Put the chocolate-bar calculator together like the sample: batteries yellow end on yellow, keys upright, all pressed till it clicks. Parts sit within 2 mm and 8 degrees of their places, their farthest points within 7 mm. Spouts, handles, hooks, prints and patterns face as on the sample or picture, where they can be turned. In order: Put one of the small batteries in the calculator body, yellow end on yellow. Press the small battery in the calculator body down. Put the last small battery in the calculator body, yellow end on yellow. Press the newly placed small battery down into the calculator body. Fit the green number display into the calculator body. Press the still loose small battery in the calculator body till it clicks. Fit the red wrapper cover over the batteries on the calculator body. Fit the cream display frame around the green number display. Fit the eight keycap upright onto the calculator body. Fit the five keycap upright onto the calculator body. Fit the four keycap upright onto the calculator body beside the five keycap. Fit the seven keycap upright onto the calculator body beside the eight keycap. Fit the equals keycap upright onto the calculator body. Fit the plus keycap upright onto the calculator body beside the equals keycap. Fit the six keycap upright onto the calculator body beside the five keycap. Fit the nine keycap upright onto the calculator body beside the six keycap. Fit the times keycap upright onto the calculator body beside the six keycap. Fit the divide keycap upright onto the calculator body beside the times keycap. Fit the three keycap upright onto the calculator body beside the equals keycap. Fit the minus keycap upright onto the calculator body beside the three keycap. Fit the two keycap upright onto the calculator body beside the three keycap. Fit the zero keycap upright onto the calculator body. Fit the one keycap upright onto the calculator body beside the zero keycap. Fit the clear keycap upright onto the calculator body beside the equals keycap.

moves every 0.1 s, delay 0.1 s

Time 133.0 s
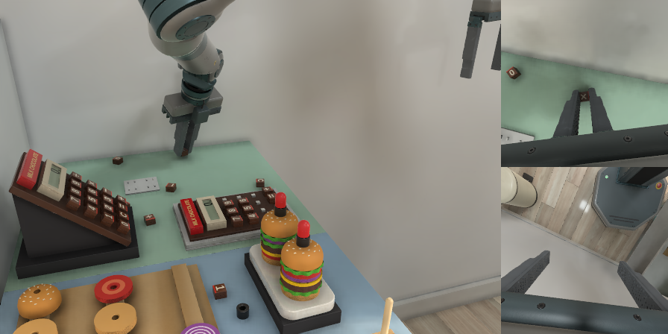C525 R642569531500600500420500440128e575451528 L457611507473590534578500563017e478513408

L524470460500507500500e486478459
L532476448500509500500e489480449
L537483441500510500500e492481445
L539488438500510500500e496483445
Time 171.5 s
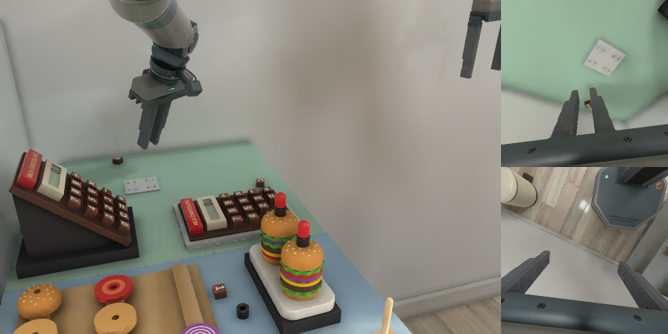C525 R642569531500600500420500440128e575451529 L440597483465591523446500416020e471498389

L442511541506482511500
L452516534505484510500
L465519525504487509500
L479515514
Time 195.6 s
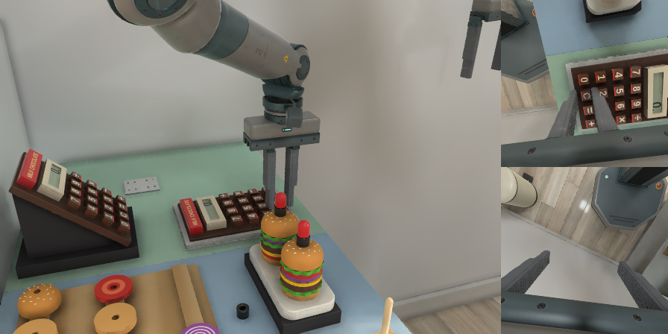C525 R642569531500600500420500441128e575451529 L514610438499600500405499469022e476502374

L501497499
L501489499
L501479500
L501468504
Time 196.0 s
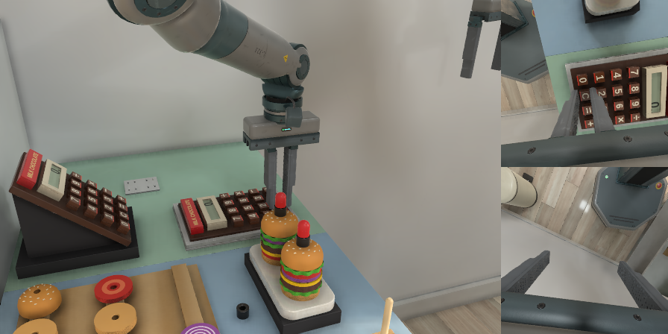C525 R642569530500600500420500440128e575451529 L514610437499600500405499469020e476502374

L502461508
L503462514
L503467518
L503479514
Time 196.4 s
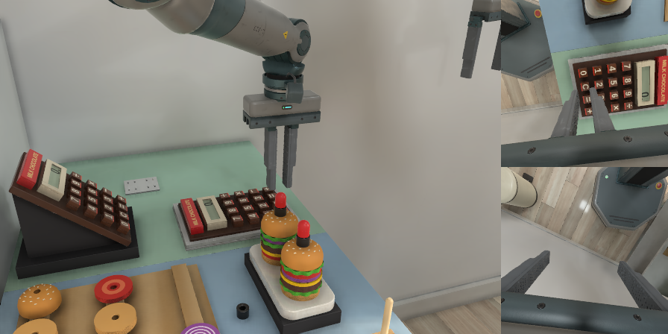C525 R642569530500600500420500440128e575451529 L514599440499600500405499469020e474498373

hold
hold
hold
hold
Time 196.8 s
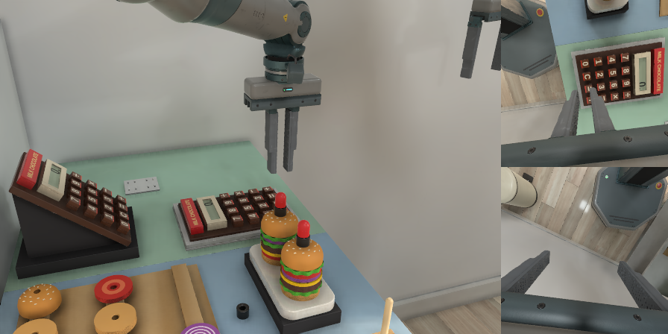C525 R642569531500600500420500440128e575451529 L514594443499600500405499469020e473497376

L501490503500500500540
L502480507500500500540
L502473510500500500540
L503472510500500500513
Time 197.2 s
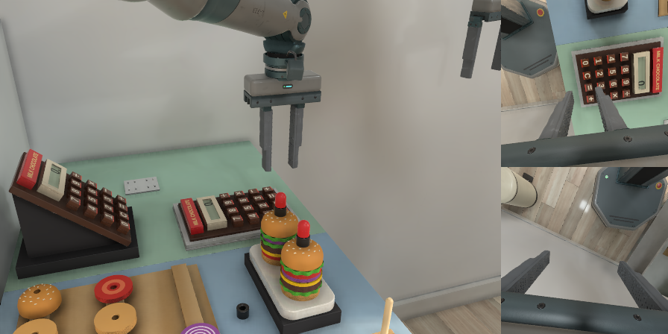C525 R642569530500600500420500440128e575451529 L514592444499600500405499469056e473496376

L502479506
L502487504
hold
hold
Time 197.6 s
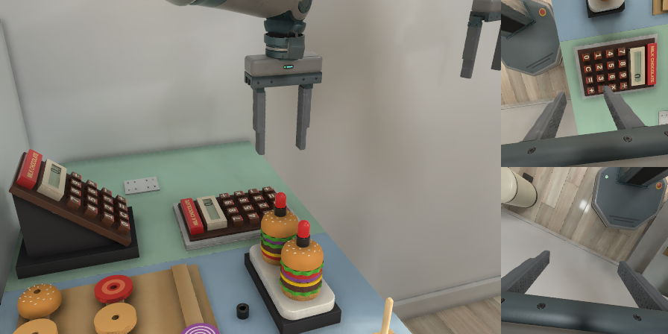C525 R642569531500600500420500440128e575451529 L515585446499600500405500469069e471494377

hold
hold
hold
hold
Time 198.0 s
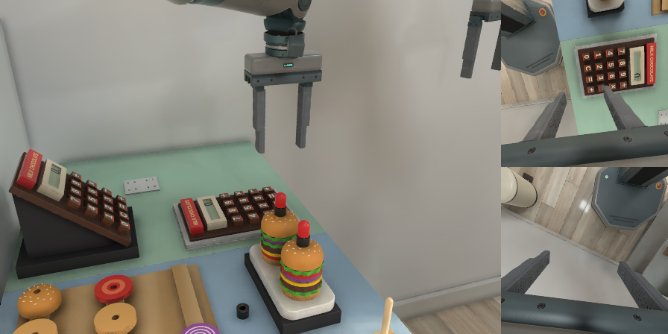C525 R642569530500600500420500440128e575451529 L514584447500600500405500469069e471494378

hold
hold
hold
hold
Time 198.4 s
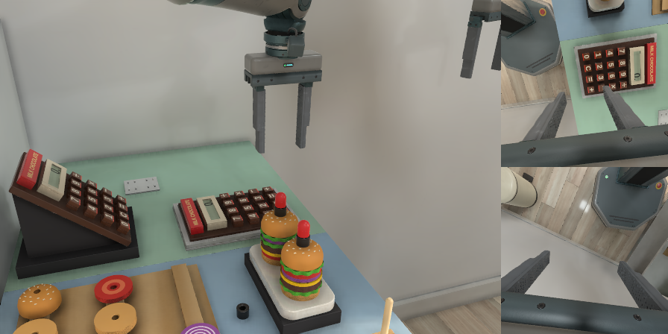C525 R642569530500600500420500440128e575451529 L515584447499600500405500469069e471494378

done
